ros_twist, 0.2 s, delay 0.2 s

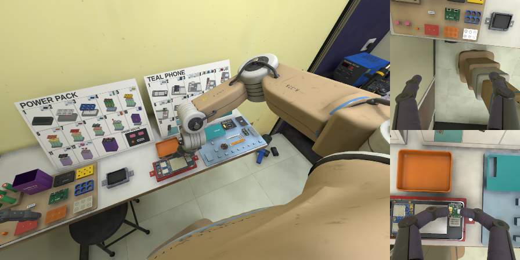R 414 -189 27, 34 -5 -94, -14 -99 0, 17, tips 0 -17 130, 0 16 131. L 329 308 235, 0 0 -100, 0 -100 0, 126, tips 0 75 146, 0 -74 147. Base. Head -30 50. Camera 85 -38 618, 55 -33 -77, -51 -86 0

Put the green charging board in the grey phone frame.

right_twist: {linear: {x: 0.002, y: -0.001, z: -0.021}, angular: {x: -0.11, y: 0.21, z: -0.04}}
right_gripper: {position: 0.002}
right_thumb: {thumb_x: 0.000, thumb_y: 0.000, thumb_z: 0.000}
right_index: {index_x: 0.000, index_y: 0.000, index_z: 0.000}
left_twist: {linear: {x: 0.000, y: 0.000, z: 0.000}, angular: {x: 0.00, y: 0.00, z: 0.00}}
left_gripper: {position: 0.126}
left_thumb: {thumb_x: 0.000, thumb_y: 0.000, thumb_z: 0.000}
left_index: {index_x: 0.000, index_y: 0.000, index_z: 0.000}
cmd_vel: {linear: {x: 0.000, y: 0.000}, angular: {z: 0.00}}
head: {pan: 0.00, tilt: 0.00}
